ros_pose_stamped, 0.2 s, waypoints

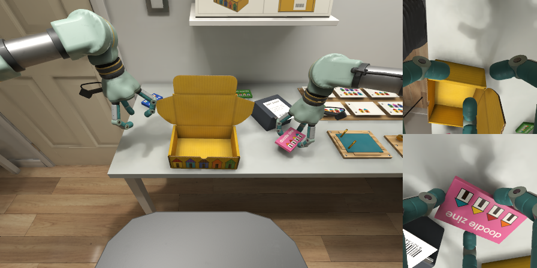R 534 -318 59, 0 0 -100, -67 74 0, 63, tips 0 -40 146, 34 19 146, -35 20 146. L 519 193 151, -1 -14 -99, 75 65 -10, 49, tips 0 32 133, 28 -16 134, -28 -16 133. Base. Head 0 47. Camera 106 0 530, 68 0 -74, 0 -100 0
right_pose: {position: {x: 0.5342, y: -0.3180, z: 0.0591}, orientation: {x: -0.359, y: 0.933, z: -0.002, w: 0.001}}
right_gripper: {position: 0.0633}
right_thumb: {thumb_x: 0.0000, thumb_y: -0.0397, thumb_z: 0.1456}
right_index: {index_x: 0.0344, index_y: 0.0190, index_z: 0.1456}
right_middle: {middle_x: -0.0347, middle_y: 0.0197, middle_z: 0.1456}
left_pose: {position: {x: 0.5189, y: 0.1932, z: 0.1514}, orientation: {x: 0.411, y: 0.909, z: -0.066, w: 0.024}}
left_gripper: {position: 0.0489}
left_thumb: {thumb_x: 0.0000, thumb_y: 0.0323, thumb_z: 0.1333}
left_index: {index_x: 0.0283, index_y: -0.0163, index_z: 0.1336}
left_middle: {middle_x: -0.0281, middle_y: -0.0162, middle_z: 0.1335}
base: {forward: 0.0000, left: 0.0000, turn_left: 0.000}
head: {pan: 0.000, tilt: 0.821}

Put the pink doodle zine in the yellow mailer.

right_pose: {position: {x: 0.5129, y: -0.2512, z: 0.0807}, orientation: {x: -0.265, y: 0.964, z: -0.001, w: -0.002}}
right_gripper: {position: 0.0483}
right_thumb: {thumb_x: 0.0000, thumb_y: -0.0319, thumb_z: 0.1440}
right_index: {index_x: 0.0215, index_y: 0.0137, index_z: 0.1426}
right_middle: {middle_x: -0.0217, middle_y: 0.0136, middle_z: 0.1426}
left_pose: {position: {x: 0.5190, y: 0.1931, z: 0.1515}, orientation: {x: 0.411, y: 0.909, z: -0.066, w: 0.024}}
left_gripper: {position: 0.0495}
left_thumb: {thumb_x: 0.0000, thumb_y: 0.0329, thumb_z: 0.1339}
left_index: {index_x: 0.0285, index_y: -0.0166, index_z: 0.1337}
left_middle: {middle_x: -0.0287, middle_y: -0.0167, middle_z: 0.1335}
base: {forward: -0.0001, left: 0.0000, turn_left: 0.000}
head: {pan: -0.002, tilt: 0.821}
